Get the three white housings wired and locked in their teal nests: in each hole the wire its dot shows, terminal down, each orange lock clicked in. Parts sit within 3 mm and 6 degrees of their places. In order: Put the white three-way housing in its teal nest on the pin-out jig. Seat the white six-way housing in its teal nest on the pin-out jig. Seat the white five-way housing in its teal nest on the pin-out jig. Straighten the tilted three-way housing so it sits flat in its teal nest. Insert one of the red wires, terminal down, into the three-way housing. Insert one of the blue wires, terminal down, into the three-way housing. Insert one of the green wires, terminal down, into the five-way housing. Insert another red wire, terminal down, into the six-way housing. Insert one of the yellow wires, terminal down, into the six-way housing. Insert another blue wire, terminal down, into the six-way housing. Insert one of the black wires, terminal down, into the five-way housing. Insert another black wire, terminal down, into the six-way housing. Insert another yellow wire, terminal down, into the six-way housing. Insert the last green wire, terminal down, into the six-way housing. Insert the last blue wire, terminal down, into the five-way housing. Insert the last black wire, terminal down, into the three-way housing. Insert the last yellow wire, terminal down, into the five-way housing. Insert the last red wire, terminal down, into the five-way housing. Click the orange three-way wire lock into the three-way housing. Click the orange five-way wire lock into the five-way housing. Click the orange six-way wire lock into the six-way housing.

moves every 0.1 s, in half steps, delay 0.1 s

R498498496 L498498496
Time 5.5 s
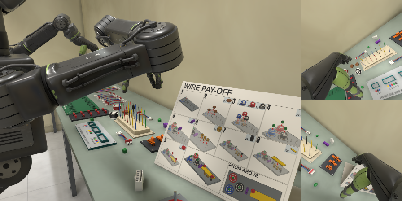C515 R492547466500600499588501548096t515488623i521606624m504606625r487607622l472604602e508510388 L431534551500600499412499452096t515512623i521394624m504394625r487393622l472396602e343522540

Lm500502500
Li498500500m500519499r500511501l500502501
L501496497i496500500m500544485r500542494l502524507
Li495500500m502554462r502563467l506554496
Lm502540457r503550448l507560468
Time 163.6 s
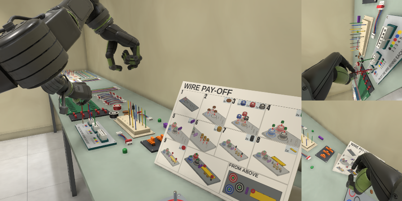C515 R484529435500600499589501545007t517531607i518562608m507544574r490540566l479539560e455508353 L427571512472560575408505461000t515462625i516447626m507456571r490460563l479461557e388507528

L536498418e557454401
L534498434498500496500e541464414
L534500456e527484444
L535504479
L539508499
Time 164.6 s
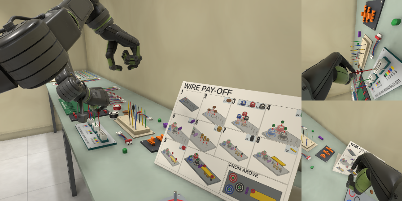C515 R484529435500600500589501545007t517531607i518562608m507544574r490540566l479539560e455508353 L447574499473561575408507461000t515462625i516447626m507456571r490460563l479461557e401504508

hold
hold
hold
hold
hold
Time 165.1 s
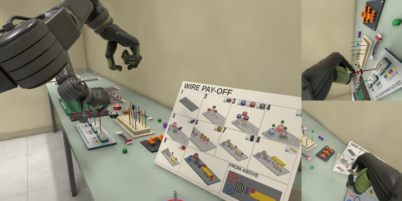C515 R484529435500600500589501545007t517531607i518562608m507544574r490540566l479539560e455508353 L447574499473561575408507461000t515462625i516447626m507456571r490460563l479461557e401504508

L496496502
hold
hold
hold
L496504506497500499500
L495508509497500497500
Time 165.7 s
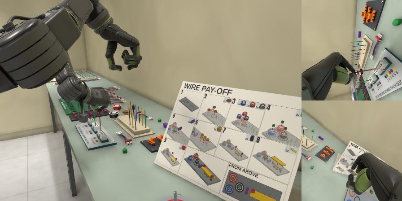C515 R484529435500600500589501545007t517531607i518562608m507544574r490540566l479539560e455508353 L446575500474562574408507461000t515462625i516447626m507456571r490460563l479461557e400504509

L494508507
L497506503
L498508501
L498510501
L496506502
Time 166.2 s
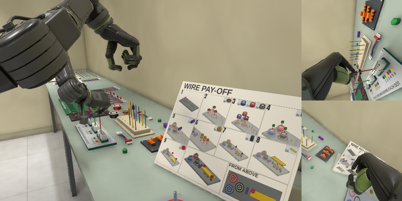C515 R484529435500600500589501545007t517531607i518562608m507544574r490540566l479539560e455508353 L446578500474562574408508461000t515462625i516447626m507456571r490460563l479461557e401506509

hold
hold
L498512501t501497499i500502499r500500499
L498526501t500499500i500501500r500500499e507512495
L498522501t500501500i500499500r500500501
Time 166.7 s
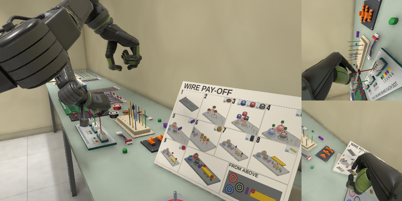C515 R484529435500600500589501545007t517531607i518562608m507544574r490540566l479539560e455508353 L446581501474562574408508461000t515462625i516446626m507456571r490460563l479461556e402508509

L497508499t500504500i500497500r500500501
L497498499t500505500i499495500
L496488502t500507500i499492500m500500502r500500501l500500501
L499470503t500504500r500500502l500500502
L502458504497500499500m500500502
